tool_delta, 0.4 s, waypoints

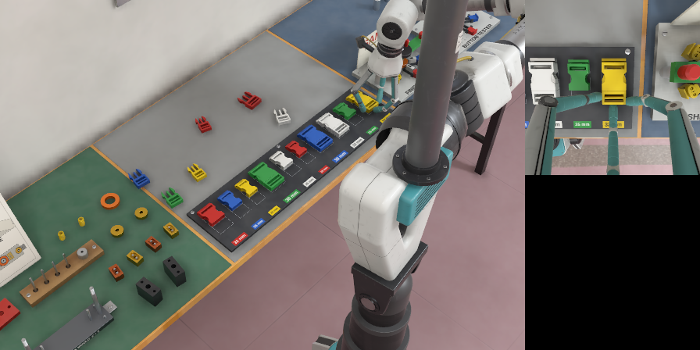R 265 1341 1383, -8 99 8, 96 5 27, 27, tips 0 -26 199, 17 22 198, -5 5 200. Camera 1362, -1 76 65, 100 1 0

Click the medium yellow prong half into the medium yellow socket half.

R498502500500500500513t500488500i511507500m500496499
